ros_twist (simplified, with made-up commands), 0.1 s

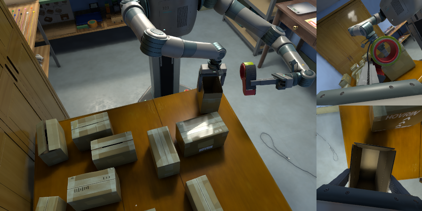R 489 94 132, 0 -1 -100, -26 -97 1, 104. L 624 247 259, -26 -96 -6, -83 25 -50, 3. Base. Camera 1297 -395 1085, -63 14 -77, 27 96 -4

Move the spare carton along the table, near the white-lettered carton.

right_twist: {linear: {x: 0.003, y: 0.002, z: -0.012}, angular: {x: 0.00, y: 0.00, z: 0.00}}
right_gripper: {position: 0.102}
left_twist: {linear: {x: 0.004, y: 0.022, z: 0.001}, angular: {x: -0.10, y: 0.02, z: 0.04}}
left_gripper: {position: 0.000}
cmd_vel: {linear: {x: 0.000, y: 0.000}, angular: {z: 0.00}}
